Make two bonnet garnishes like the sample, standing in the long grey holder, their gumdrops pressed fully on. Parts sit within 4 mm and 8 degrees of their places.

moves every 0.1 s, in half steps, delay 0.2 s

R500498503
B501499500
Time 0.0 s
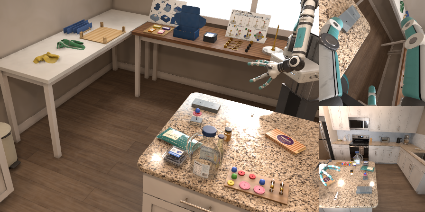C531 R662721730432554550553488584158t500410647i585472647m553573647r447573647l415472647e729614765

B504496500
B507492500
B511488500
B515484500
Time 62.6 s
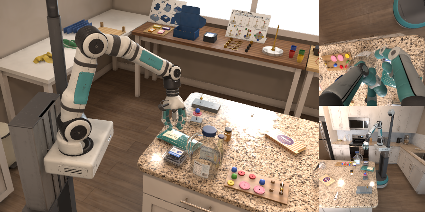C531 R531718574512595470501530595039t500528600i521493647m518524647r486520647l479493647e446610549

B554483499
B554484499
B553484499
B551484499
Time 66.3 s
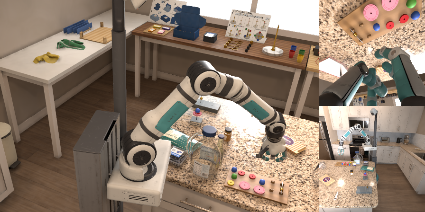C531 R643744554521594527525468592039t500528600i521493647m518524647r486520647l479493647e547628518

R550582489522506513500
R531576491517502508500
R514560493509502504500
R503542497504502501500
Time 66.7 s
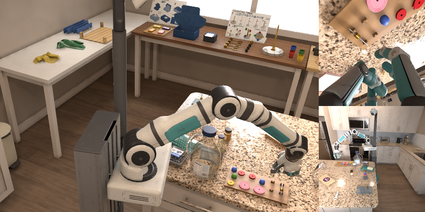C531 R659762552510590541536458583039t500528600i521493647m518524647r486520647l479493647e566651515

R498520500
hold
R497498497
hold
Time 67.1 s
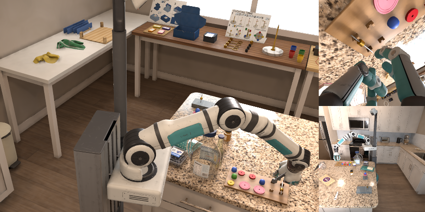C531 R661772552509589545537455581039t500528600i521493647m518524647r486520647l479493647e570659514

R498500498
R498512498
R499526496
R501540494
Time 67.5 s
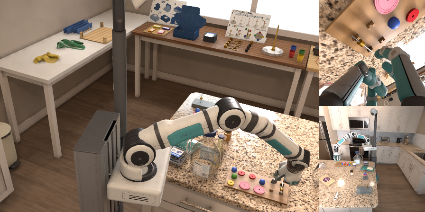C531 R661772552509589545537455581039t500528600i521493647m518524647r486520647l479493647e570660514

R502544492t500500501
R499540494
R499532496
R498524498
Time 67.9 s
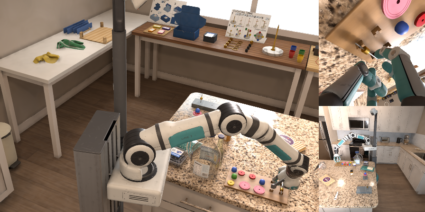C531 R661780551509589545537455581039t500528600i521493647m518524647r486520647l479493647e573665514

R496518499
hold
hold
hold
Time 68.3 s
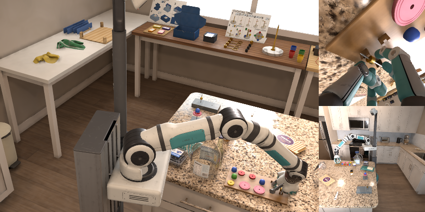C531 R661787551509589545537455581039t500528601i521493647m518524647r486520647l479493647e574670514

R498498498t500500502
Rt500500501i498501500l502500500
Rt500500499
Rl502500500
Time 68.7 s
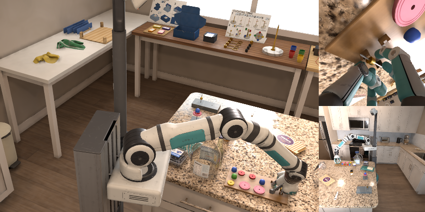C531 R662787551509589545537455581039t500528602i521493647m518524647r486520647l479493647e574670514

Ri498500500l502501500
Ri497500500l502501500
Rt500500501l502501500
Ri498501500l502501500
Rt500500502i498501500l502501500
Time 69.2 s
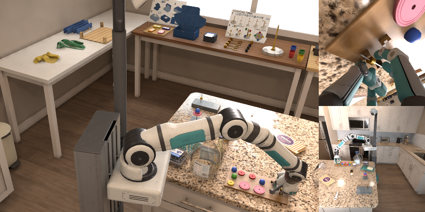C531 R662787551509589545537455581039t500528600i519494647m518524647r486520647l481494647e574670514

Rt500500499i498501500l502501500
Ri498501500l502501500
Ri498501500l502500500
Ri498501500l502500500
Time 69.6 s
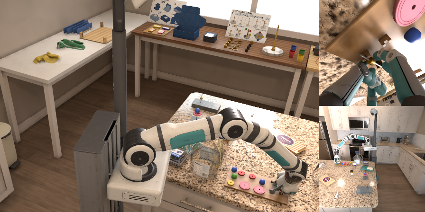C531 R662787551509589545537455581039t500528601i516495647m518524647r486520647l483495647e574670514

Rt500500501i498501500l502500500
Ri498500500l502501500
Rt500500499i497500500l502501500
Rl502501500
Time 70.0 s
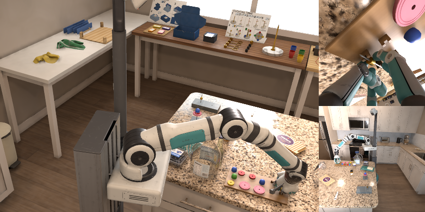C531 R662787551509589545537455581039t500528601i515495648m518524647r486520647l485495647e574670514

R498496500l503500500
Rt500500501i497500500
Rt500500501
R496498499t500500499
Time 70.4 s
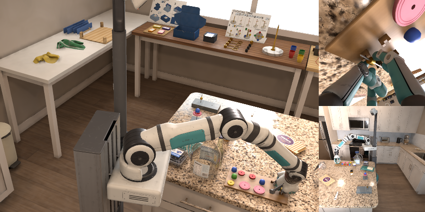C531 R662787551509589545537455581039t500528599i515495649m518524647r486520647l486496648e574670514

Rt500500499l503499500
R498488500
R498466500
R503438505505510503500
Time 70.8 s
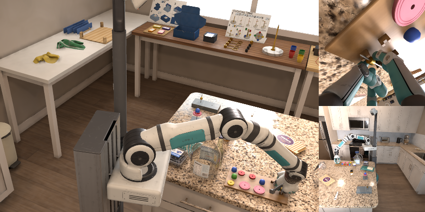C531 R661786551509589545537455581039t500528599i515495649m518524647r486520647l486495649e574670514

R509412514510526509500
R513394524515540516500
R513386532518546521500
R513384534521550525500
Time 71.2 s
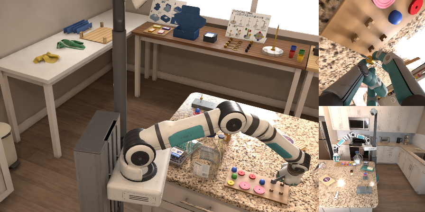C531 R663772553511587548550453573039t500528599i515495649m518524647r486520647l486495649e572663514

R508384535524552528500
R500388535526550531500
R494396534525548533500
R491404531524548536500
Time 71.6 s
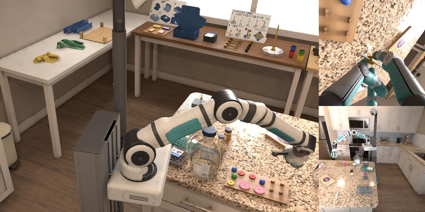C531 R666747561515581557581457540039t500528599i515495649m518524647r486520647l486494649e567652514

R487410530524546538500
R485416531526544541500
R481420530525542543500
R479426528523540542500
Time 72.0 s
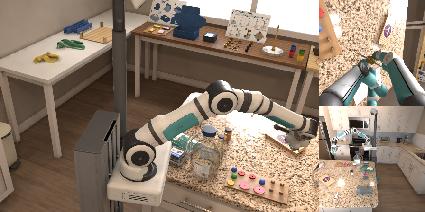C531 R664727569515574565598478502039t500528599i515495649m518524647r486520647l486494649e561643515

R480432524522536540500
R481444520519528535500
R485460513513520525500
R490476508509512514500
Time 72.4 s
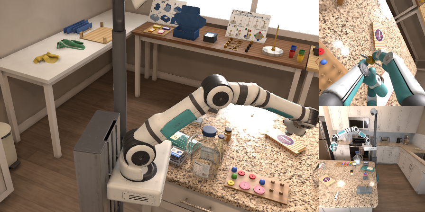C531 R660711575513567573596511473039t500528599i515495649m518524647r486520647l486494649e556637515

hold
hold
R497498497500500500500
hold
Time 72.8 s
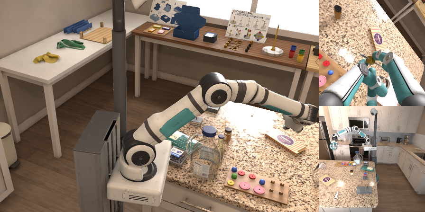C531 R659707577513565575592521466039t500528599i515495649m518524647r486520647l486494649e555636515

hold
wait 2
B495501500
B487502500
B477504500
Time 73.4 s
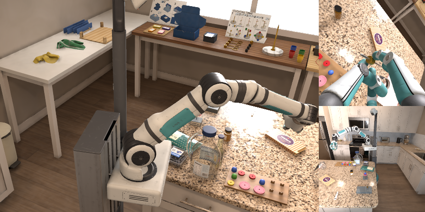C531 R659707577512565575592522466039t500528599i515495649m518524647r486520647l486494649e555635515

B468506499
B460507499
B453508499
B447509499
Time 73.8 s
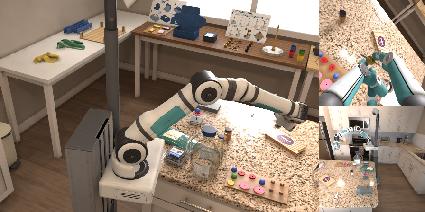C531 R648707581513565575592522466039t500528599i515495649m518524647r486520647l486494649e546635518

B442511499
B437511499
B434512499
B432512499
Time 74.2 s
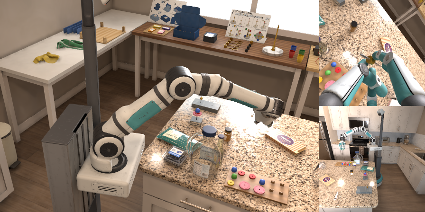C531 R626707588513565575592522466039t500528599i515495649m518524647r486520647l486494649e524635525

B432512499
B433512499
B436511499
B439511499
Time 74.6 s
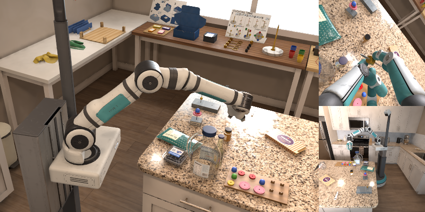C531 R597707598513565575591522466039t500528599i515495649m518524647r486520647l486494649e496635535

B444510499
B450509500
B457508500
B464506499
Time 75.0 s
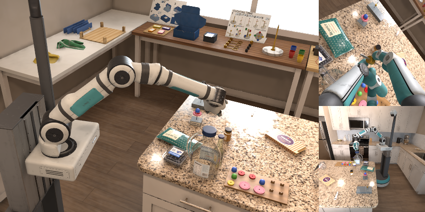C531 R573707606513565575591521465039t500528599i515495649m518524647r486520647l486494649e471636544

B472505499
B481503500
B491502500
B498503500
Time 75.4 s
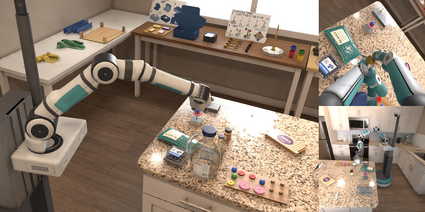C531 R559707611514565575591521465039t500528599i515495649m518524647r486520647l486494649e455636549

B502508500
B504516500
B506525499
B508533499
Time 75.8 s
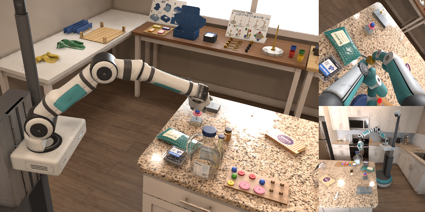C531 R559707613513564575591522465039t500528599i515495649m518524647r486520647l486494649e454636552

B509540499
B510546499
B512552499
B513557499
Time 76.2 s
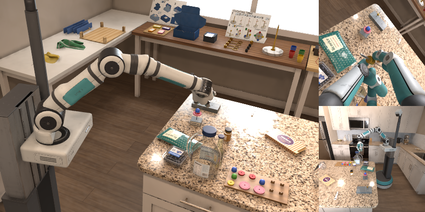C531 R565707627514565575591522465039t500528599i515495649m518524647r486520647l486494649e459636564

B514561499
B515564499
B516567499
B516568499
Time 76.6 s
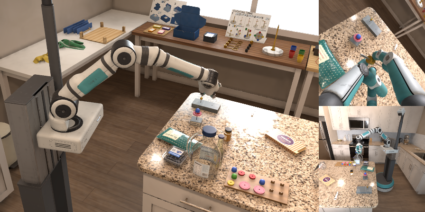C531 R575707651514565575591522465039t500528599i515495649m518524647r486520647l486494649e469636587

B516568499
B516568498
B515566498
B515563499
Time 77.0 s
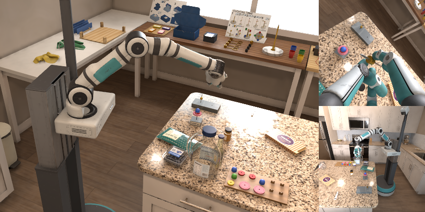C531 R588707678514565575591522464039t500528599i515495649m518524647r486520647l486494649e481636615

B514560499
B513555499
B511550499
B510544499
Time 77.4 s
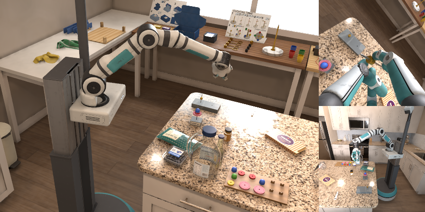C531 R600707703514565575591522464039t500528599i515495649m518524647r486520647l486494649e492635640

B509537499
B507530500
B505522500
B503514500
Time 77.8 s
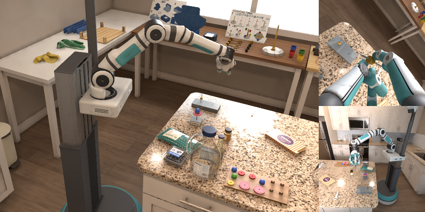C531 R607707720515565575591522464039t500528599i515495649m518524647r486520647l486494649e500635659

hold
hold
hold
R498498500
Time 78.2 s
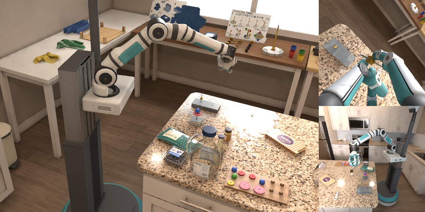C531 R609707725515565575591522464039t500528599i515495649m518524647r486520647l486494649e503635665

hold
hold
hold
hold
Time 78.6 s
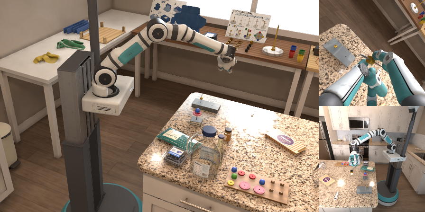C531 R609707724514565575591522464039t500528599i515495649m518524647r486520647l486494649e503636665

R499510504504506509500
R502528511506510520500
R507550518510516533500
R505564524514524544500
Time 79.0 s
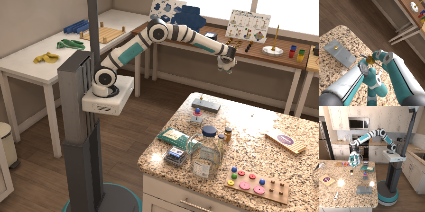C531 R609709725514564576588527462039t500528599i515495649m518524647r486520647l486494649e504636665

R503580527514526552500
R499588526514526554500
R493600523513526556500
R489604522511526555500
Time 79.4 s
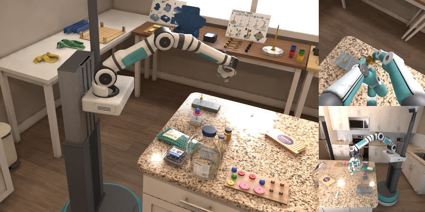C531 R611725731505560580566557452039t500528599i515495649m518524647r486520647l486494649e512647667

R483608521510524553500
R478608518507520548500
R479598512504516540500
R484584507503512527500
